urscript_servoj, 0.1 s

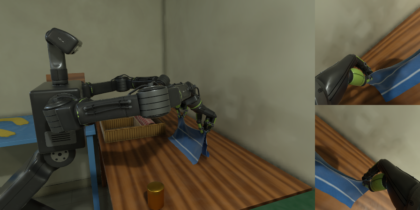R joints 103 34 -103 85 71 -62 56, 618 -150 136, 0 0 -100, 100 5 0, 0, tips 15 36 125, 24 47 125, 6 48 126, -10 43 56, -22 42 51. L joints 92 29 -86 83 62 -72 54, 619 103 137, 1 -1 -100, -100 7 -1, 0, tips 15 -36 126, 24 -51 125, 7 -50 127, -10 -43 56, -22 -42 51. Torso joints 314. Base. Camera 135 -969 488, 29 93 -24, 95 -31 -2
servoj([1.8005, 0.5951, -1.7916, 1.4913, 1.2423, -1.0761, 0.9734]) # right
rq_move(255) # right
set_thumb([0.015, 0.036, 0.125]) # right
set_index([0.024, 0.047, 0.125]) # right
set_middle([0.006, 0.048, 0.126]) # right
set_ring([-0.010, 0.043, 0.056]) # right
set_little([-0.022, 0.042, 0.051]) # right
servoj([1.6084, 0.5003, -1.4947, 1.4521, 1.0797, -1.2533, 0.9483]) # left
rq_move(255) # left
set_thumb([0.015, -0.036, 0.126]) # left
set_index([0.024, -0.051, 0.125]) # left
set_middle([0.007, -0.050, 0.127]) # left
set_ring([-0.010, -0.043, 0.056]) # left
set_little([-0.022, -0.042, 0.051]) # left
set_torso([0.314])
set_base([0.000, 0.000, 0.0000])

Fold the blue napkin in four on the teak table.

servoj([1.8220, 0.5234, -1.7514, 1.3217, 1.3147, -1.1131, 0.8699]) # right
rq_move(254) # right
set_thumb([0.016, 0.051, 0.121]) # right
set_index([0.022, 0.042, 0.123]) # right
set_middle([0.005, 0.041, 0.122]) # right
set_little([-0.021, 0.041, 0.051]) # right
servoj([1.6545, 0.4206, -1.4638, 1.2819, 1.1250, -1.2778, 0.8635]) # left
set_thumb([0.017, -0.053, 0.120]) # left
set_index([0.022, -0.045, 0.123]) # left
set_middle([0.006, -0.041, 0.122]) # left
set_ring([-0.011, -0.043, 0.056]) # left
